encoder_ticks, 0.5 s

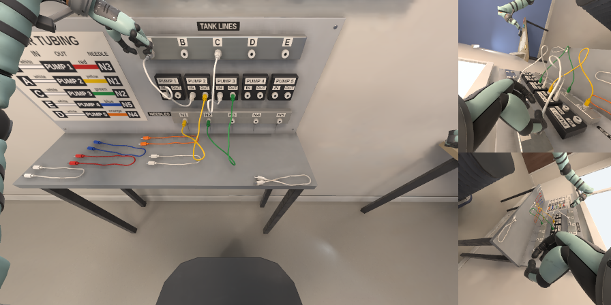R joints -5 75 56 113 152 -115 -24, 340 -444 1151, 45 -11 -88, 26 97 1, 0, tips 15 30 91, 16 48 92, 5 36 62. L joints 90 58 -35 63 141 -110 -39, 603 232 1229, 46 -5 -89, 12 99 0, 8, tips 14 -25 90, 15 -55 91, 6 -36 62. Torso joints 250. Base. Head 0 43. Camera 138 -2 1372, 64 0 -76, 0 -100 0
1991,2904,2680,3330,3772,740,1779,0,15,30,91,16,48,92,5,36,62,3074,2705,1650,2770,3653,802,1605,8,14,-25,90,15,-55,91,6,-36,62,250,0,0,2048,2048,2537

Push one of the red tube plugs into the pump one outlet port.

1992,2904,2676,3329,3770,741,1778,0,15,30,91,16,48,92,5,36,63,2811,2933,1740,3062,3530,1060,1675,1,14,-28,90,15,-49,91,6,-37,62,250,0,0,2048,2048,2536
